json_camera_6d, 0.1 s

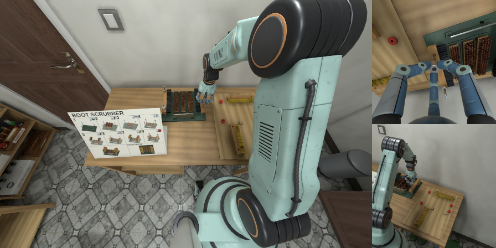R 110 -141 736, -1 45 89, -72 -63 30, 17, tips 0 -16 146, 14 8 146, -15 9 146. Base. Head 0 62. Camera 741, 0 -47 -88
{"arm": {"position": [0.110, -0.141, 0.736], "rotation": [-0.697, 0.637, -0.330, -0.717, -0.627, 0.304], "gripper": 0.017, "thumb": [0.000, -0.016, 0.146], "index": [0.014, 0.008, 0.146], "middle": [-0.015, 0.009, 0.146]}, "base": [0.000, 0.000, 0.000], "head": [0.001, 1.082]}

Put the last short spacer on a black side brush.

{"arm": {"position": [0.110, -0.138, 0.741], "rotation": [-0.697, 0.637, -0.329, -0.717, -0.627, 0.304], "gripper": 0.002, "thumb": [0.000, -0.010, 0.143], "index": [0.006, 0.002, 0.142], "middle": [-0.006, 0.006, 0.142]}, "base": [0.000, 0.000, 0.000], "head": [0.001, 1.082]}
